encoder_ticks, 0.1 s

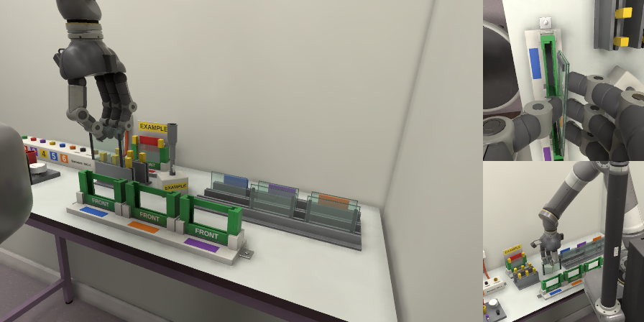R joints -44 12 -3 130 -16 38 27, 388 266 195, 12 1 -99, 98 18 12, 0, tips 0 -11 175, 30 9 178, 0 9 177, -30 10 177. Torso joints 820. Camera 98 -325 328, 76 58 -30, 62 -78 7
1545,2190,2017,3523,1863,2475,2358,0,0,-11,175,30,9,178,0,9,177,-30,10,177,820

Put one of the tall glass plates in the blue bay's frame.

1559,2205,2037,3531,1882,2446,2295,0,0,8,165,30,-1,173,0,0,173,-30,0,173,820
